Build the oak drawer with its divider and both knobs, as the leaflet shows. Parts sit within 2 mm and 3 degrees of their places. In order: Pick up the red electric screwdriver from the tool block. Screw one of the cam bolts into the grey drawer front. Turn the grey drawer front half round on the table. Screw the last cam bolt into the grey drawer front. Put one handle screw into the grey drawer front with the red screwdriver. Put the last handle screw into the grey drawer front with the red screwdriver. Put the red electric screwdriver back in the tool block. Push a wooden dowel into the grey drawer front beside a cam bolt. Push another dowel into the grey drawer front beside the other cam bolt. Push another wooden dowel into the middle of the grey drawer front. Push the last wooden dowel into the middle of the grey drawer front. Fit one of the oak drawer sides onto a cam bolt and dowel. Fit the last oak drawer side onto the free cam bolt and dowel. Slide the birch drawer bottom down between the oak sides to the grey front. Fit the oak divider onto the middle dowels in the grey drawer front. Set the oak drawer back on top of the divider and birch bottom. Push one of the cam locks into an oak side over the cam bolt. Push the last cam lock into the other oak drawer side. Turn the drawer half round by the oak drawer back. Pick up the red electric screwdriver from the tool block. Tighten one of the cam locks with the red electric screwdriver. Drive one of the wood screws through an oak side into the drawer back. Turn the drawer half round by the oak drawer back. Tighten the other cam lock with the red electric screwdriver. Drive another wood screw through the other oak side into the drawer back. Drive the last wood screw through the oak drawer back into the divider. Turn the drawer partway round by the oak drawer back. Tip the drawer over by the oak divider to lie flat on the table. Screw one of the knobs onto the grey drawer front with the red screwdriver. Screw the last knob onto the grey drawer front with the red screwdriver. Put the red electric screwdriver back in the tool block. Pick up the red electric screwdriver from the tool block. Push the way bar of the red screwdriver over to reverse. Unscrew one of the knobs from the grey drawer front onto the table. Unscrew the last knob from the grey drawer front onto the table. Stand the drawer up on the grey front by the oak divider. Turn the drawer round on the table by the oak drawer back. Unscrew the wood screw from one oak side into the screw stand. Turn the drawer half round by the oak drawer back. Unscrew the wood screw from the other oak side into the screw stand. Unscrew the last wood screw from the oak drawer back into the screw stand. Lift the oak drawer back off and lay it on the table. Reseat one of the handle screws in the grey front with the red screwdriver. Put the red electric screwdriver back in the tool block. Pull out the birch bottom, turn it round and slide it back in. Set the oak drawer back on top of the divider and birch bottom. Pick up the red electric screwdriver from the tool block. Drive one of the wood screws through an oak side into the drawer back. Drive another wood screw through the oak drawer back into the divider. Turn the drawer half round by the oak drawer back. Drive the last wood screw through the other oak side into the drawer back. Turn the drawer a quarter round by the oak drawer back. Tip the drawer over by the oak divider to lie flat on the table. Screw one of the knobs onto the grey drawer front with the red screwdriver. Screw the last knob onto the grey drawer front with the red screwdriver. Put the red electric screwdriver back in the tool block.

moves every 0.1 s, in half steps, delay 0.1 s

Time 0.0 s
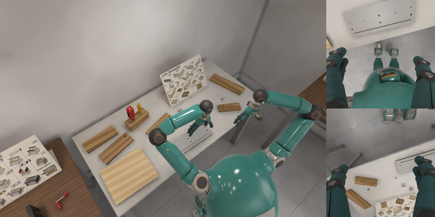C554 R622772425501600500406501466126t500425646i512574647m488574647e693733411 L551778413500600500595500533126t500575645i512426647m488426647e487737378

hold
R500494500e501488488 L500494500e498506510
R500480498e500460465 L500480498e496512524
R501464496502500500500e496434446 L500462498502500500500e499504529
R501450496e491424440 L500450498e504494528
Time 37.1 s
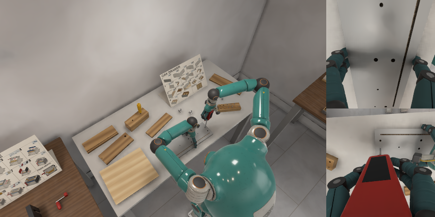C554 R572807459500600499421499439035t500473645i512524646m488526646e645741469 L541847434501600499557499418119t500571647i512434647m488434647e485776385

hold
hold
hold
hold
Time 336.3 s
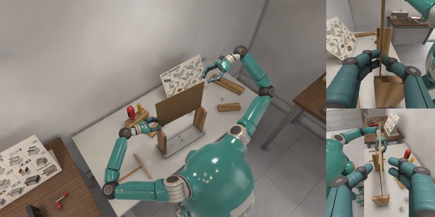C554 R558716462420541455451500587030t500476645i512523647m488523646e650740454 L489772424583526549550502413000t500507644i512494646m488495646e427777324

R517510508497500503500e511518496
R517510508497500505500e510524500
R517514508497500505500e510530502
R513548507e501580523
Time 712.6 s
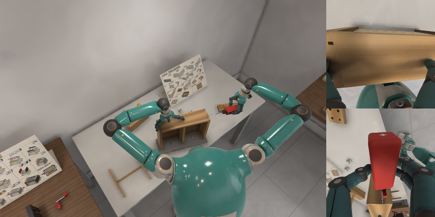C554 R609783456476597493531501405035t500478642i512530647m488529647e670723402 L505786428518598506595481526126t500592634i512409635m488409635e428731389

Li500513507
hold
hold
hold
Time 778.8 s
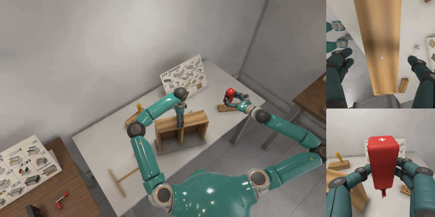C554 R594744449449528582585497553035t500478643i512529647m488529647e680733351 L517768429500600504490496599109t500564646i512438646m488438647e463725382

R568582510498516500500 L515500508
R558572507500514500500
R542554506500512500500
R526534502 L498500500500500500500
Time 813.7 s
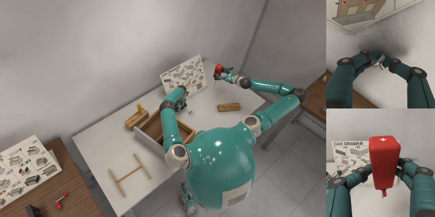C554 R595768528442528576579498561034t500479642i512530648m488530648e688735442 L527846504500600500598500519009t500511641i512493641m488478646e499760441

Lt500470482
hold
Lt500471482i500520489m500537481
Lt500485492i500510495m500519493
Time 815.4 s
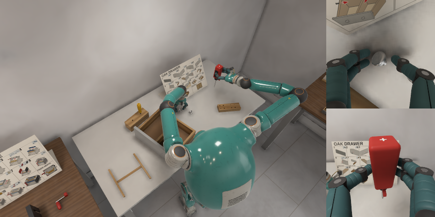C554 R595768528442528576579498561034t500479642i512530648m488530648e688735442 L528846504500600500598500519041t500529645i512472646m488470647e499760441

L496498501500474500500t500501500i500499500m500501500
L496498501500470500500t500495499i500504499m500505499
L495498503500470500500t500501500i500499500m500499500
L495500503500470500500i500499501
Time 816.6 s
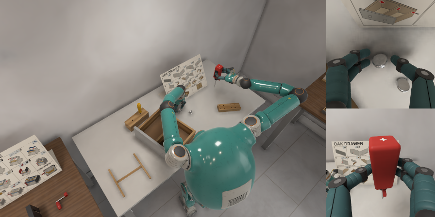C554 R595768528442528576579498561034t500479642i512530648m488530648e688735442 L526846505500600500583500555039t500528645i512472647m488472647e499760441

L498500500500488502500
L498500500500488502500
L500502498
hold
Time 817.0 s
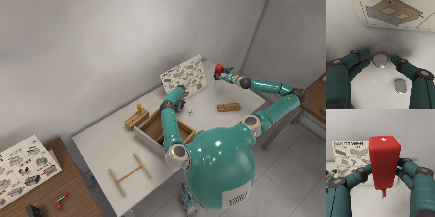C554 R595768528442528576579498561034t500479642i512530648m488530648e688735442 L526846505499600500579501562039t500528645i512472647m488472647e500760441

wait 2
Lt500493501i500508500m500509500
Lt500489501i500512500m500513500
Lt500489500i500511500
Lt500496499i500503499m500504499
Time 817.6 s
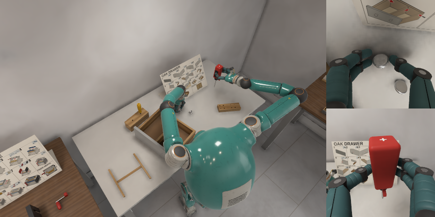C554 R595768528442528576579498561034t500479642i512530648m488530648e688735442 L526846505499600500578501562028t500523646i512478647m488478647e499760441

Lt500491496i500504498m500509496
Lt500485493i500508496m500514494
Lt500485493m500515494
L500498500t500484494i500508497m500518494
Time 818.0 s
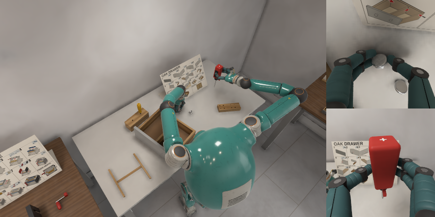C554 R595768528442528576579498561034t500479642i512530648m488530648e688735442 L526846505499600499578501562023t500521645i512484645m488478647e499760441

Lt500486495m500519494
Lm500520494
Li500501500m500520493
hold
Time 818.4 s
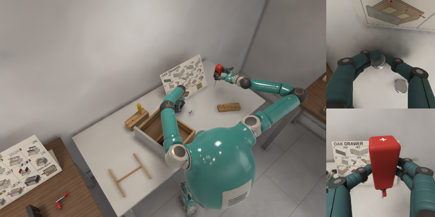C554 R595768528442528576579498561034t500479642i512530648m488530648e688735442 L526846505499600500578501562016t500518644i512493642m488476647e499760441

hold
L500494500
L500488500
L500478500e497478497
L500472498e496472499
L500474500
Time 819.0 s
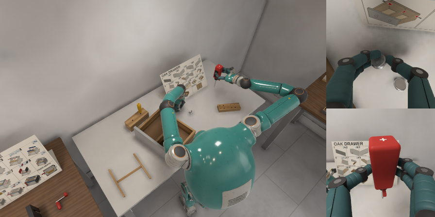C554 R595768528442528576579498561034t500479642i512530648m488530648e688735442 L526844505499600500578501562016t500518644i512493642m488476647e499758441

L500484500
L500492500
Lt500488496m500521493
hold
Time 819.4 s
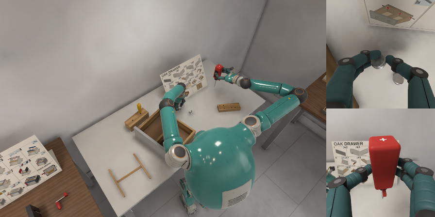C554 R595768528442528576579498561034t500479642i512530648m488530648e688735442 L526840505499600500578501562016t500518644i512493642m488476647e499755441

hold
B500499500
B501495500
B503489500
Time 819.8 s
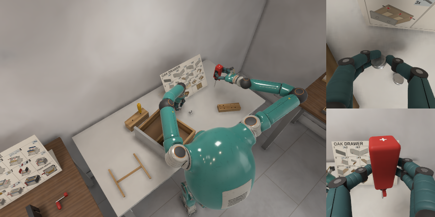C554 R595768528442528576579498561034t500479642i512530648m488530648e688735442 L526840505499600500578501562016t500518645i512493642m488477647e499755441

B505482500
L504500501500500500500 B506477500
B506473500
B507469500
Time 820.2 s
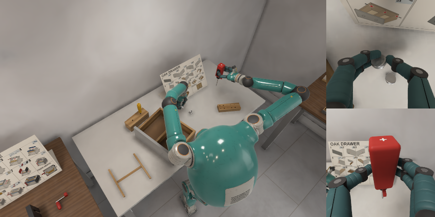C554 R601768533442528576579498561034t500479642i512530648m488530648e694735446 L532840509500600500578501562016t500518645i512493642m488477647e504755445

B508467500
B509465500
B509464499
B508464499
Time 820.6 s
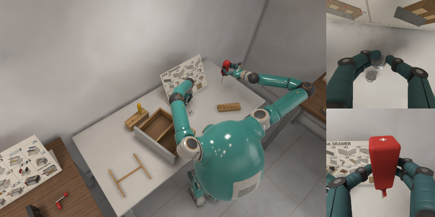C554 R613768541442528576579498561034t500479642i512530648m488530648e706735454 L543840517500600500578500562016t500518645i512493642m488477647e516754453

B508466500
B508469500
L498500500 B507473500
B505477500
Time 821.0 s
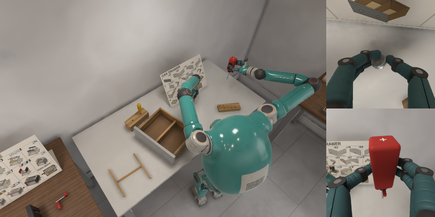C554 R626768550442528576579498561034t500479642i512530648m488530648e718735463 L556840526499600500578501562016t500518645i512493642m488477647e528754463

B504481500
B503486500
B502493500
hold
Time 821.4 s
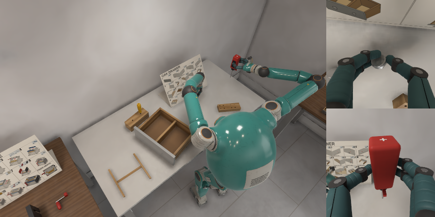C554 R633768555442528576579498561034t500479642i512530648m488530648e725735468 L563840531499600500578501562016t500518645i512493642m488477647e536755468

hold
hold
hold
hold
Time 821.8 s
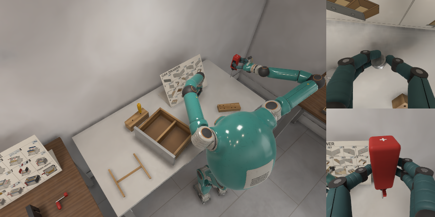C554 R632768555442528576579498561034t500479642i512530648m488530648e725735468 L563840532500600500578500562016t500518645i512493642m488477647e536755468

hold
hold
L497500495498508501500
L494500492497518503500
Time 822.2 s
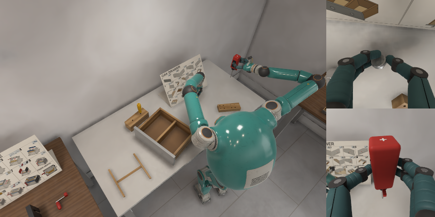C554 R633768555442528576579498561034t500479642i512530648m488530648e726735468 L563840532500600500578501562016t500518645i512493642m488477647e536755468

L487500485494536507500
L480498479489550510500
L477500474487556511500
L477500474487558511500
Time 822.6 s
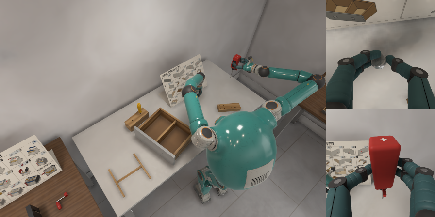C554 R633768555442528576579498561034t500479642i512530648m488530648e726735468 L561840529494600496591507541016t500518645i512493642m488477647e535754468

L477500474487560511500e495486497
L478498472485562511500e495484497
L477498474484562508500e494488499
L477498476482560508500t500488496m500521492e494492499
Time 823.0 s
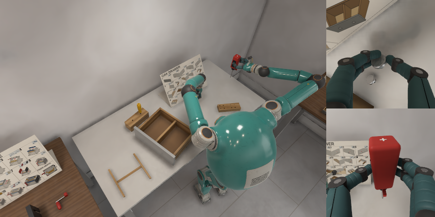C554 R633768555442528576579498561034t500479642i512530648m488530648e726735468 L555840523482598491598517496016t500518645i512493642m488477647e534752467

L476496478479560510500e497494497
L476494478479560510500e497492497
L476494478480560508500e495488497
L477496476478562507500e495488497
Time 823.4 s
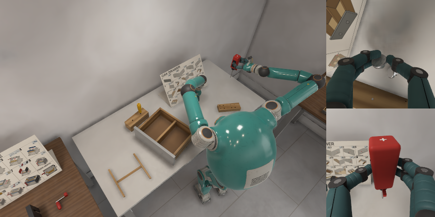C554 R633768555442528576579498561034t500479642i512530648m488530648e726735468 L551840519473595488588520457017t500519645i512493642m488478647e533751467

L478496478475560509500e497492497
L478496480475560509500e496492499
L479496483474556506500e496492499
L479492485474554506500
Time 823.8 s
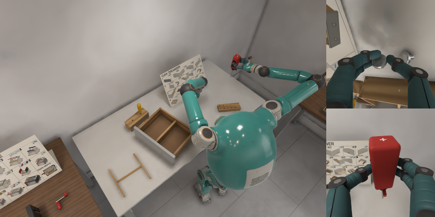C554 R633768555442528576579498561034t500479642i512530648m488530648e726735469 L545839513460591488553512416017t500519645i512493642m488478647e531748467

L479494485471556508500
L479494485471558508500
L481496483470556507500
L481494485470556507500e500488498
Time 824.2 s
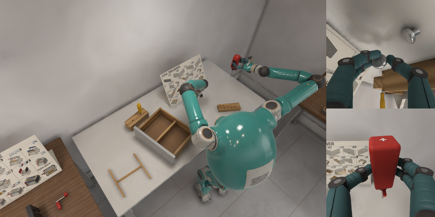C554 R633768555442528576579498561034t500479642i512530648m488530648e726735468 L540837510451586488519498402017t500519645i512493642m488478647e531747466

L482496488468556507500e504490499
L482494488467554509500e504492499
L484496488465554510500e504496499
L484496490465554508500e502494500
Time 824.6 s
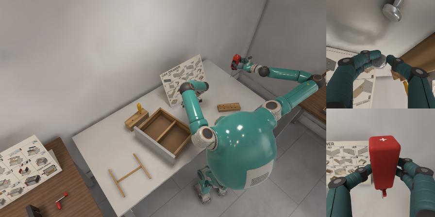C554 R633768555442528576579498561034t500479642i512530648m488530648e726735468 L536836507441580492475472408017t500519645i512493642m488478647e531745466

L484498490465552508500e502490499
L484498490465550508500
L487496493465550510500
L487500493462552512500
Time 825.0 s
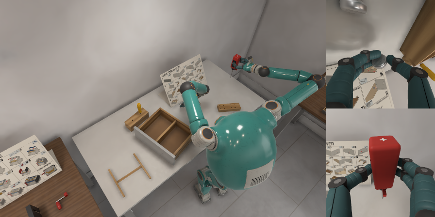C554 R633768555442528576579498561034t500479642i512530648m488530648e726735468 L532835506434575496448451430017t500519645i512493642m488478647e531744466

L489498493460552511500
L489498493460550513500
L489500493460550513500
L489502495460548513500e512492501
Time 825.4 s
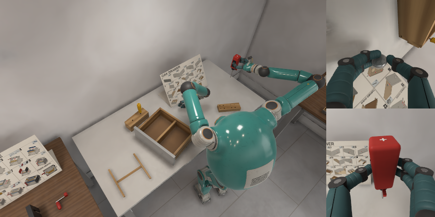C554 R633768555442528576579498561034t500479642i512530648m488530648e726735468 L529835504427568503434429476017t500519645i512493642m488478647e532743466

L491502496460548513500
L495502497459548515500
L495504497459546515500
L495504497459544517500e498512501
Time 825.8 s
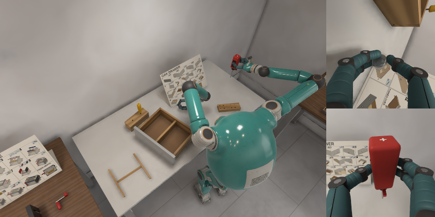C554 R633768555442528576579498561034t500479642i512530648m488530648e726735468 L527835503422562511441422522017t500519645i512493642m488478647e535742466

L497504497459546517500
L497506497459546517500
L499506498459544519500e501510502
L500508498458544521500e496518501
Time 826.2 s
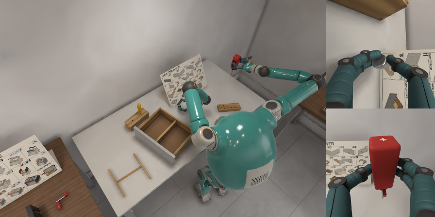C554 R633768555442528576579498561034t500479642i512530648m488530648e726735468 L526836503420557519462427557017t500519645i512493642m488478647e535744467

L500508498458544523500e501516502
L502506500460544523500e498516501
L505512497458542523500
L502508499457542525500e498512501
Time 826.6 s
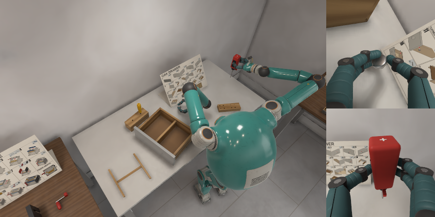C554 R633768555442528576579498561034t500479642i512530648m488530648e726735469 L526837503419551529496446584017t500519645i512493642m488478647e535747467

L504508499459542525500e498514501
L505510497459540527500e510510502
L508508500461540528500e512510503
L510510500463540528500e506516501
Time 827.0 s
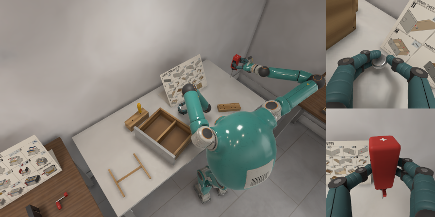C554 R633768555442528576579498561034t500479642i512530648m488530648e726735468 L527840503420546540535482592017t500519645i512493642m488478647e536750468

L509512498463536528500e508514502
L507508497465534527500e500512500
L507508497473526520500e496510499
L504504499485516513500
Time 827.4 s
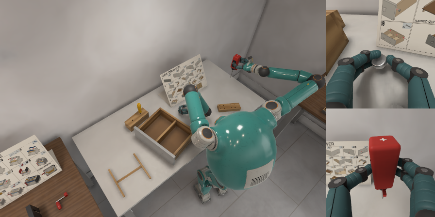C554 R633768555442528576579498561034t500479642i512530648m488530648e726735468 L529842503424542549560516579017t500519645i512493642m488478647e537753468

L502502499492508506500
hold
hold
L500500500500500498500
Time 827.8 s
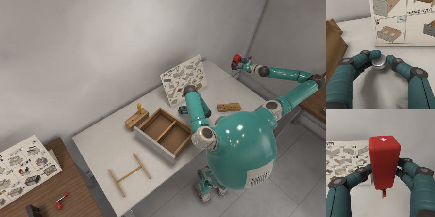C554 R633768555442528576579498561034t500479642i512530648m488530648e726735469 L530842503425541552564526572017t500519645i512493642m488478647e537753468

hold
hold
L500502500
L500506500
L500508500
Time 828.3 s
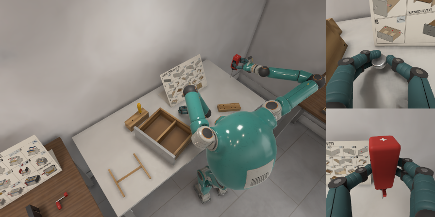C554 R633768555442528576579498561034t500479642i512530648m488530648e726735469 L530843503425541552564525572017t500519645i512493642m488478647e537753468

L500510500
L500510500
L500510500
L498508500
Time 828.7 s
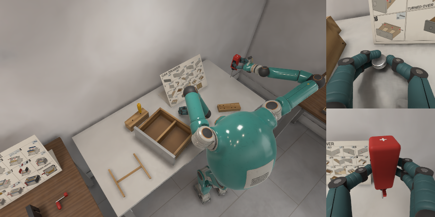C554 R633768555442528576579498561034t500479642i512530648m488530648e726735469 L530845503425541552564525572017t500519645i512493642m488478647e537755468

L498510500
L500500500
L500498498
hold
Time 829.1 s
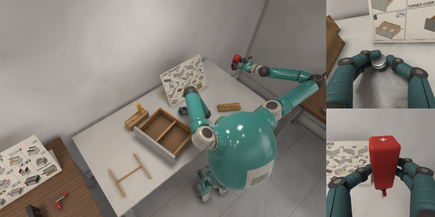C554 R633768555442528576579498561034t500479642i512530648m488530648e726735468 L530846503425541552564525572017t500519645i512493642m488478647e538756468

hold
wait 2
Lt500492497m500512496
Lt500499500m500502500
Lt500501500i500499500m500499500
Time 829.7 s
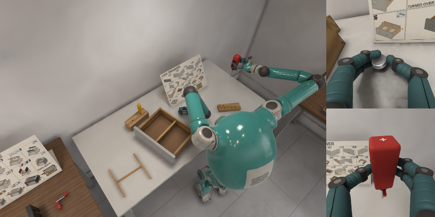C554 R633768555442528576579498561034t500479642i512530648m488530648e726735468 L530845503425541552564525572017t500519645i512493642m488478647e537756468

Lt500502500i500497500m500498500
Lt500503500i500495501m500497500
Lt500506500i500489502m500494500
Lt500511500i500482503m500489500
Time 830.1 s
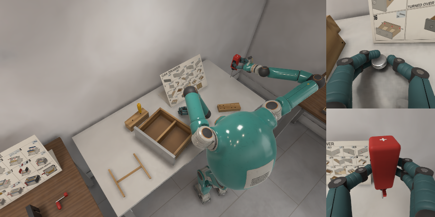C554 R633768555442528576579498561034t500479642i512530648m488530648e726735468 L530845503425541552564525572022t500522646i512491642m488475647e537756468

Li500482503m500493500
Li500487502m500497499
Li500492502
Li500496501m500501500
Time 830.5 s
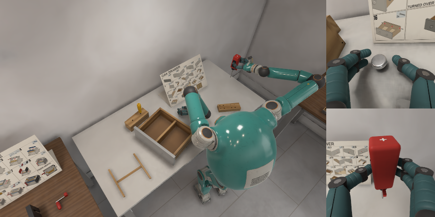C554 R633768555442528576579498561034t500479642i512530648m488530648e726735468 L530845503425541552564525572045t500532646i512472646m488467647e537756468

hold
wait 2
L500494498
L502484499t500499500i500501500m500501500
L505472497
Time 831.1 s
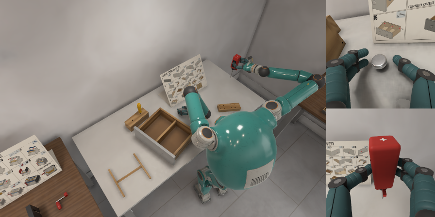C554 R633768555442528576579498561034t500479642i512530648m488530648e726735469 L530845503425541552564525572047t500533646i512469647m488468647e537756468

L505464495501498496500
L505468497501490488500
L502476500501480480500
L500488502501470469500
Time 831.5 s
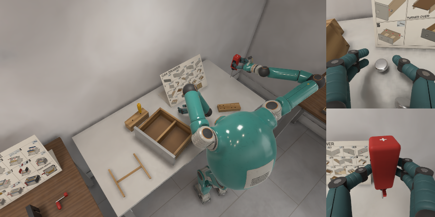C554 R633768555442528576579498561034t500479642i512530648m488530648e726735468 L531839502426544550563522574046t500532646i512469647m488469647e535749467

L497494503501464461500
L495498503501462459500
L495498503501462459500
L493498503501460459500
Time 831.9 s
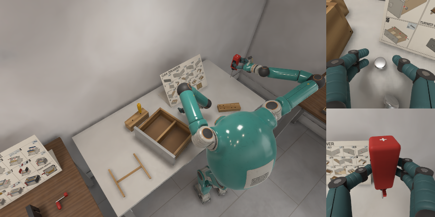C554 R633768555442528576579498561034t500479642i512530648m488530648e726735469 L531837502428561535550509586046t500532646i512469647m488469647e525745465

L493500503502460457500
L493500503502462457500
L493498503502462457500
L493500503501462459500
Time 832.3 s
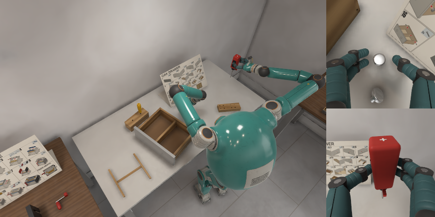C554 R633768555442528576579498561034t500479642i512530648m488530648e726735468 L530838503443581516523497597046t500532646i512469647m488469647e513744459

L493500503501460459500
L493500503502462457500
L491500502502462457500e450510466
L492502500501464461500
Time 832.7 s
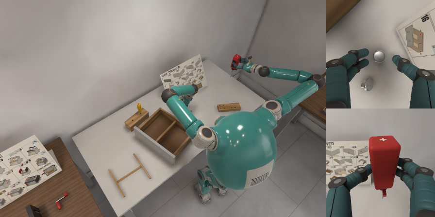C554 R633768555442528576579498561034t500479642i512530648m488530648e726735468 L529838503472596503489494599046t500532646i512469647m488469647e501746453

L494500501500466463500
L496500501500476473500
L496500499502486484500
hold
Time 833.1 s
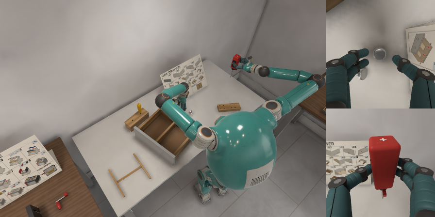C554 R633768555442528576579498561034t500479642i512530648m488530648e726735468 L528838503495600500466499594046t500532646i512469647m488469647e492749446

L500500498500498498500
L502500500
hold
L500502500t500497500i500503500m500503500
L500508500t500495499i500504499m500504499
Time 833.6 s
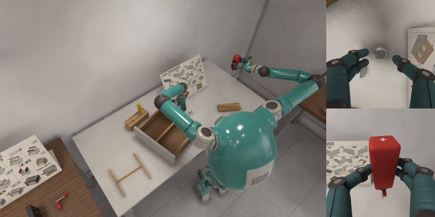C554 R633768555442528576579498561034t500479642i512530648m488530648e726735468 L528838503500600500462500593046t500532646i512469647m488469647e491750445

L502516500t500498500i500502500m500503500
L502524500t500494499i500505499m500505499
L502528500t500501500i500500501m500501500
L500526500t500501500i500499500
